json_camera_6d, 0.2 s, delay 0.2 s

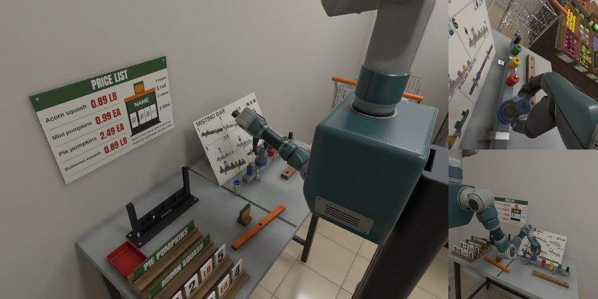R 166 5 1243, 0 82 57, 83 -32 45, 41, tips 16 18 124, 24 75 126, 6 74 125, -10 40 62, -21 39 56. Base. Camera 833, 0 -82 -57
{"arm": {"position": [0.166, 0.005, 1.243], "rotation": [-0.552, -0.473, 0.687, 0.834, -0.318, 0.451], "gripper": 0.041, "thumb": [0.016, 0.018, 0.124], "index": [0.024, 0.075, 0.126], "middle": [0.006, 0.074, 0.125], "ring": [-0.010, 0.040, 0.062], "little": [-0.021, 0.039, 0.056]}, "base": [0.000, 0.000, 0.000]}

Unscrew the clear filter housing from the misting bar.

{"arm": {"position": [0.166, 0.006, 1.243], "rotation": [-0.981, -0.109, 0.159, 0.193, -0.555, 0.809], "gripper": 0.026, "thumb": [0.015, 0.041, 0.119], "index": [0.023, 0.062, 0.123], "middle": [0.006, 0.062, 0.122], "ring": [-0.010, 0.040, 0.059], "little": [-0.021, 0.040, 0.053]}, "base": [0.000, 0.000, -0.001]}
